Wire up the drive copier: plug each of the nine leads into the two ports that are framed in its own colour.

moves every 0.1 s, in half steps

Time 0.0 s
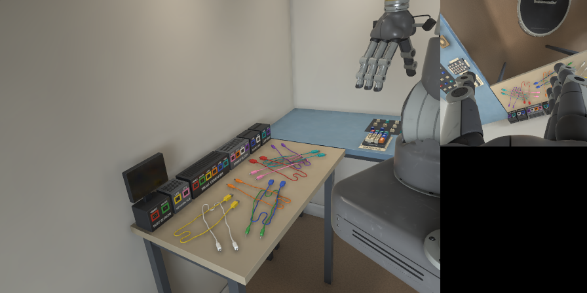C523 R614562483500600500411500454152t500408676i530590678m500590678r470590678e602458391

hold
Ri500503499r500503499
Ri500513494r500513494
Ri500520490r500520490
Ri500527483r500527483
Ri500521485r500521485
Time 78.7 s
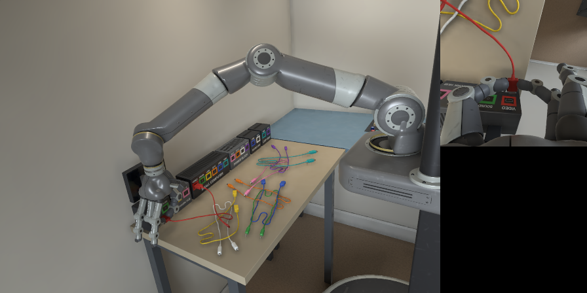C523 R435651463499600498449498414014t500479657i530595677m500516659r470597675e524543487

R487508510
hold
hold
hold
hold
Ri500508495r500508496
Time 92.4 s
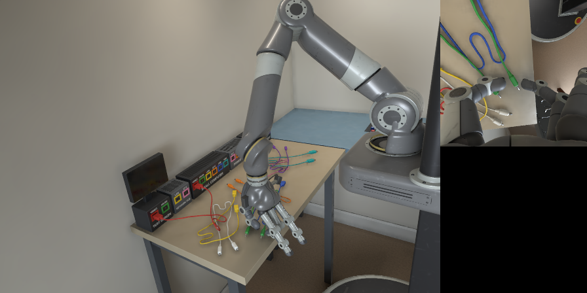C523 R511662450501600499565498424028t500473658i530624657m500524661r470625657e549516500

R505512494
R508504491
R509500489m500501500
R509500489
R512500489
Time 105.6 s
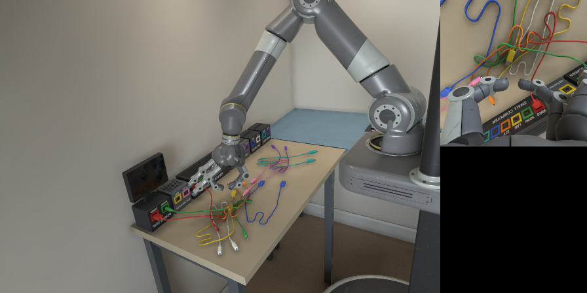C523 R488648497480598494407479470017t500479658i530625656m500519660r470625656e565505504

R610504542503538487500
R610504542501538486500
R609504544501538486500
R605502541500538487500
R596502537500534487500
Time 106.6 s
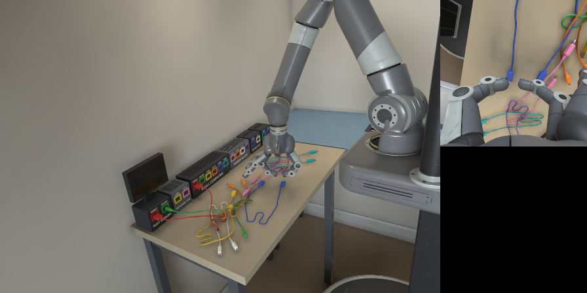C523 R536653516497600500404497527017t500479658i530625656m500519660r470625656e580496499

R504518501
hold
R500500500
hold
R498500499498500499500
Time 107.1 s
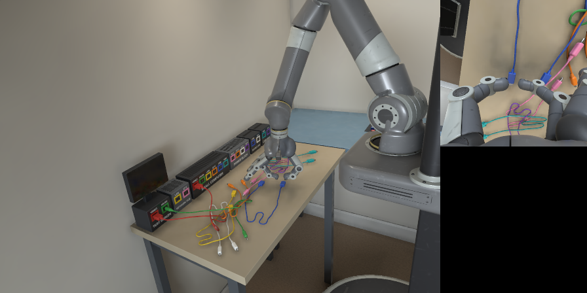C523 R536655516498600501404498527017t500479658i530625656m500519660r470625656e578497500

R500500500
hold
hold
R491496505
R478492511
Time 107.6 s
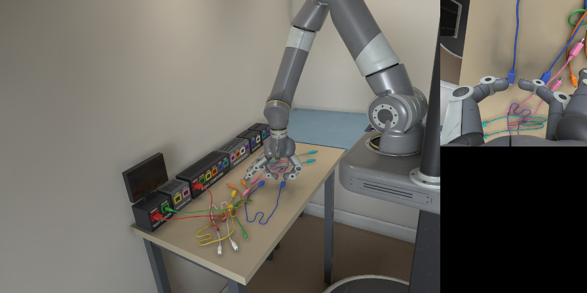C523 R536655516498600500404498528017t500479658i530625656m500519660r470625656e578498501

R469490513
R465488515
R470490515
R478492511
R489496504
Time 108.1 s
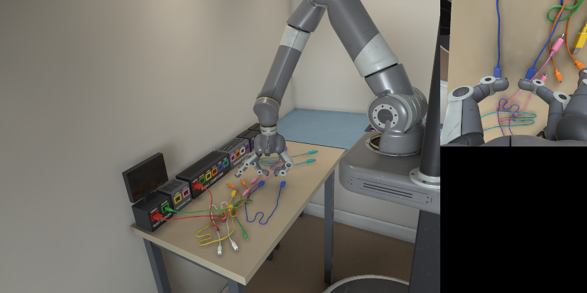C523 R528652520499600500404499528017t500479658i530625656m500519660r470625656e576499502

hold
R500500500
hold
hold
R507506498500510500500t500494500m500506500
R515510494500522500500
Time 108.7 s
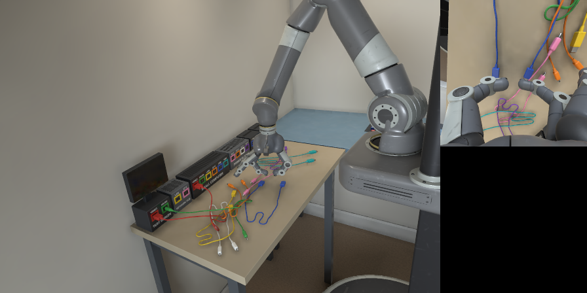C523 R528653520499600500405499531019t500478657i530625656m500520660r470625656e576499502

R519512492500526500500m500505500
R521512494502528501500
R522514495500530500500
R522514495500530500500
R522514495500528500500
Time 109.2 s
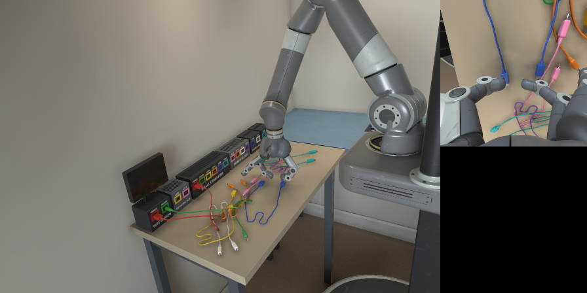C523 R534657518498600501417498556028t500473657i530625656m500525660r470625656e574499500

R519514492500528500500
R518518494500524500500
R514522496500518500500
R507522498500510500500
R503520500
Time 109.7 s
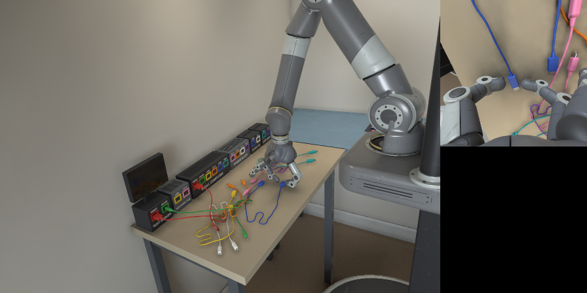C523 R538662517498600501430498571029t500473657i530625656m500525660r470625656e570501500

R496512505
R492502509
R490500510i500499501
R490500510
hold
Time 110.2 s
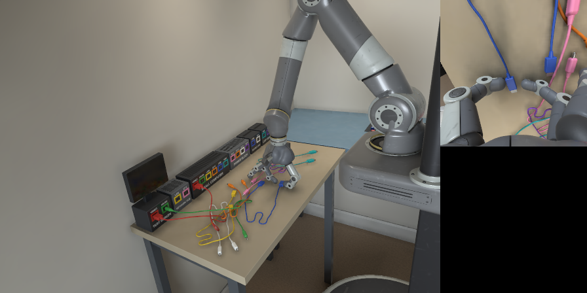C523 R536663519499600501430498571029t500473657i530625656m500525660r470625656e569502502

R499500502
hold
hold
hold
R500486500t500502500m500497499r500499501
R500470500t500506498i500496504m500491496r500495504e529482490
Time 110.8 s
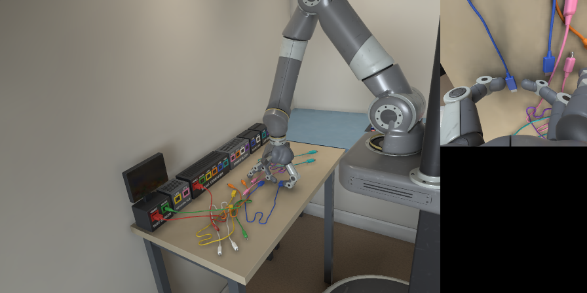C523 R535662519498600501430498571028t500473657i530624657m500524660r470625656e570502501

R500456500t500509497i500493506m500486494r500493506e539476483
R502448501500498500500t500500501i500501499m500502501r500501499e542472477
R500454497500490500500e536476480
R501466496498478499500
R499482494498462499500
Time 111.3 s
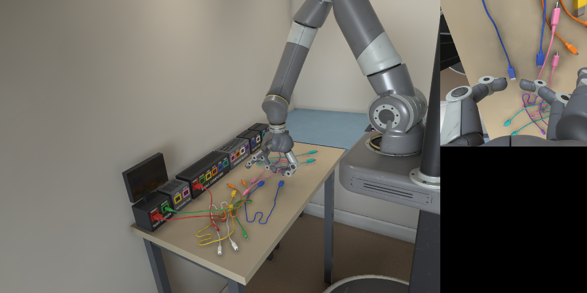C523 R535650519498600501424498564023t500475658i530624657m500522659r470624657e580495496

R499496494500450500500
R501508493500448500500
R501516493500454500500
R499524494500470500500
R500528497500488500500
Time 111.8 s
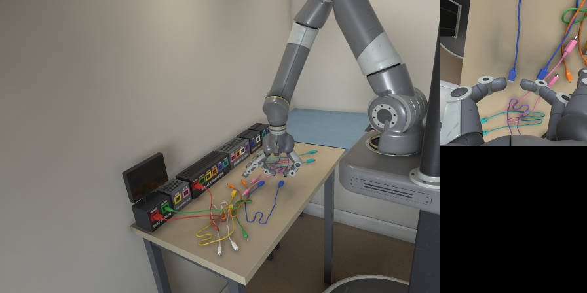C523 R535653517498600500404498527025t500475658i530624657m500523660r470624657e580497500

R500518500
R500506500500500500500
hold
hold
hold
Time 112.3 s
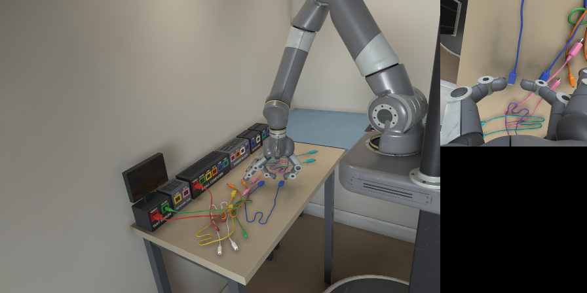C523 R535655517498600500403498526025t500475658i530624657m500523660r470624657e578498501

R500512500500502500500
R502524501
R500528503500502500500
R500526500
R500522500
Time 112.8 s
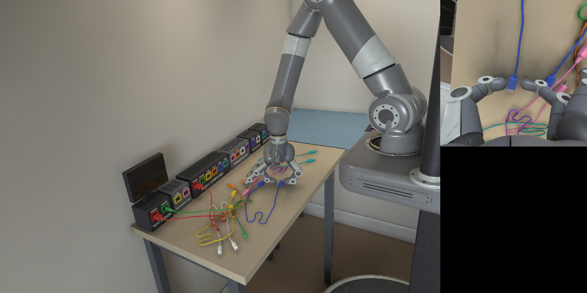C523 R536662517498600500404498527025t500475658i530624657m500523660r470624657e573501504

R500518500
R500510500
hold
R500502500
hold
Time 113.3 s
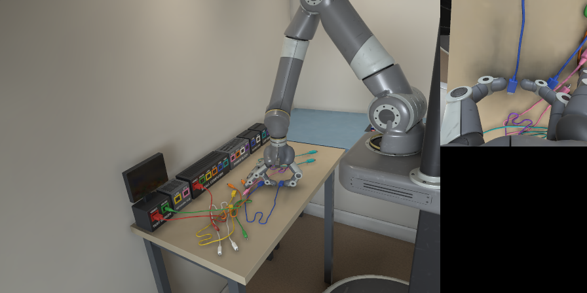C523 R535664517498600500404498527025t500475657i530625657m500523660r470624657e571503505

hold
Rt500505500m500496500
R500502500500502500500
Rm500495500
R500500500t500503501m500495501
hold
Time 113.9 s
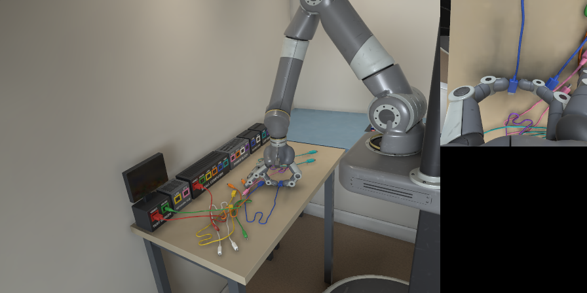C523 R535664517498600500404498528015t500480657i530625657m500518660r470624657e571503505

R500498500t500498500m500499499
R500486500t500507496i500496503m500487493r500497503
R502472501500498500500t500515492i500494505m500476485r500495505
R508462512500492500500t500519489i500492506m500472481r500493506
R516460525500486500500t500519488i500492506m500472481r500492506
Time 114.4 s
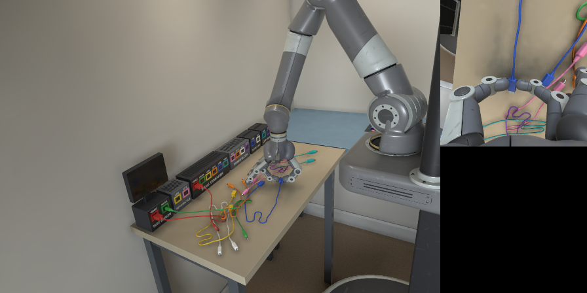C523 R536658518498600500403498525010t500480658i530619661m500513658r470620661e576499503

R525468543500478500500t500522486i500492506m500471481r500492506
R532478556498470499500t500523484i500492505m500474483r500492506
R537482569498462499500t500523484i500492505m500486497r500492505
R543480578501458498500t500521486i500492505m500489502r500492505
R546478580501456498500t500504499i500516489m500511516r500515488
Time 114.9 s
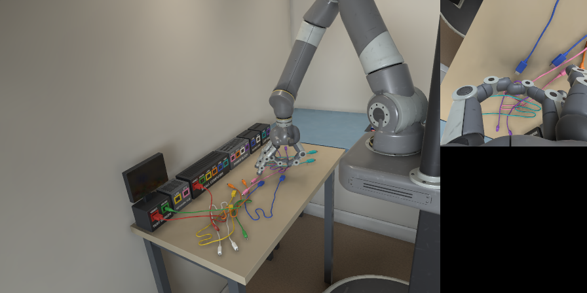C523 R545651535499600500400499494000t500484659i530607669m500498645r470607670e591497508

R537482563501464498500t500507499m500509515
R516492531500482500500t500510494i500512491m500505509r500513490
Rt500516490i500499501m500487493r500498502
Rt500521484i500494505m500475481r500492506
Rt500519486i500492506m500476483r500492506
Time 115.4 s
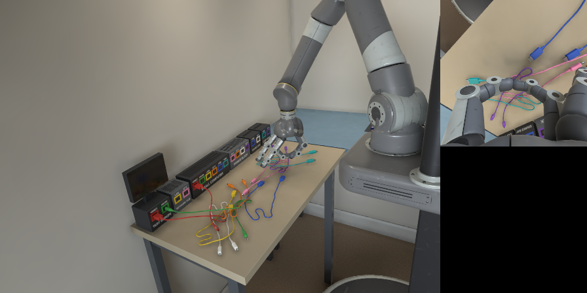C523 R550649543499600500403499477000t500489658i530620661m500506657r470619662e596498511

R500500500500500500500t500515489i500493506m500480487r500493505
R491494495500494500500t500510491i500498502m500486490r500498502
R480488489500486500500t500497497i500505496m500501498r500505497
R464478481500474500500t500485501i500508493m500516502r500510492
R449468474500462500500t500483502i500509492m500520504r500509492
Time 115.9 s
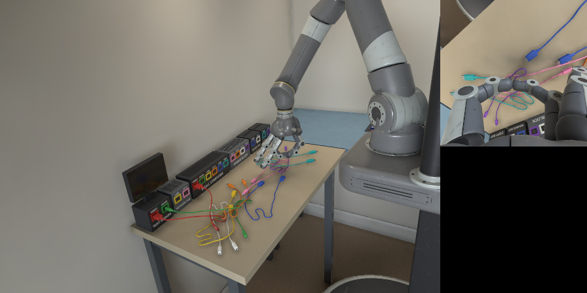C523 R546646541499600500406499466002t500485657i530617664m500510656r470620661e596497509

R437460467501452498500t500488501i500509492m500516504
R426454464501446498500i500505496m500507502r500503497
R428456465500448500500i500505496m500501501
R438462468500456500500t500501500i500502498r500503497
R455472476500466500500t500501500m500499500r500506495
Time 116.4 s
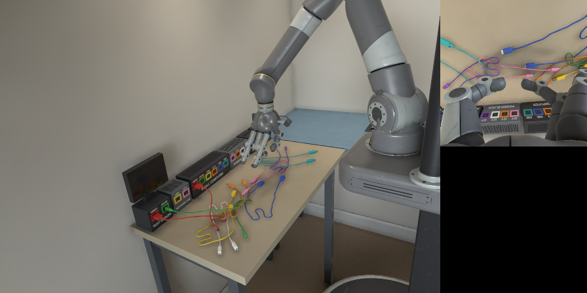C523 R527634531500600501432500427028t500473658i530624658m500525660r470618663e593495505

R469482485500476500500i500502498
R482490493500488500500m500499500r500505496
R494496498r500503497
Rt500501501m500499500
Rt500501500m500499500
